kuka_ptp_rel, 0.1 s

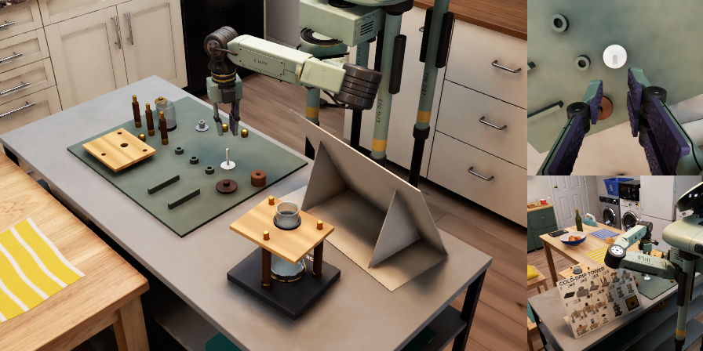R joints -60 107 69 132 63 94 40, 543 -59 943, 0 0 -100, -90 43 0, 26. Torso joints 613. Base. Camera 1470 1071 1828, -56 -59 -58, -72 69 -1

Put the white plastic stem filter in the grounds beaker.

PTP_REL {A1 0.01, A2 -0.89, A3 2.16, A4 1.07, A5 2.11, A6 -1.22, A7 -0.37}
